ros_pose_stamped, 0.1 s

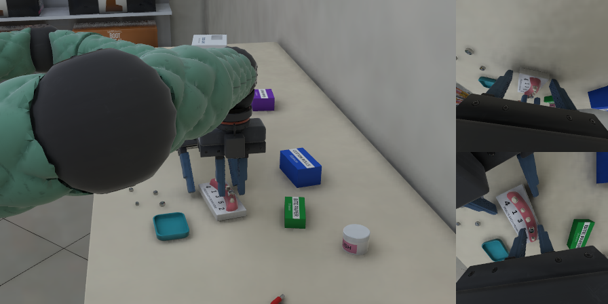R 790 -70 43, 0 0 -100, 98 -18 0, 24. L 779 -1 20, -1 -57 -82, 100 -3 0, 76. Camera 475 -945 541, 30 86 -42, 94 -34 -1
right_pose: {position: {x: 0.7898, y: -0.0704, z: 0.0425}, orientation: {x: 0.769, y: 0.639, z: -0.002, w: 0.000}}
right_gripper: {position: 0.0238}
left_pose: {position: {x: 0.7791, y: -0.0009, z: 0.0199}, orientation: {x: 0.683, y: 0.666, z: -0.215, w: 0.210}}
left_gripper: {position: 0.0760}

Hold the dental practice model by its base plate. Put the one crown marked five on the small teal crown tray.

right_pose: {position: {x: 0.7897, y: -0.0704, z: 0.0421}, orientation: {x: 0.769, y: 0.639, z: -0.002, w: 0.000}}
left_pose: {position: {x: 0.7792, y: -0.0009, z: 0.0190}, orientation: {x: 0.683, y: 0.666, z: -0.215, w: 0.210}}
left_gripper: {position: 0.0440}
